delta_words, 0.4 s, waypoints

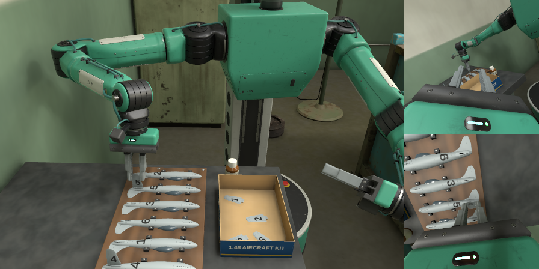R -168 532 697, -3 99 -15, -100 -3 4, 20. L 267 435 585, -85 -17 49, 31 60 74, 39. Camera 589, 0 51 86, 100 0 0

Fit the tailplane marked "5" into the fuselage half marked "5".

R down 1 tipaway 0 open 19 L right 0
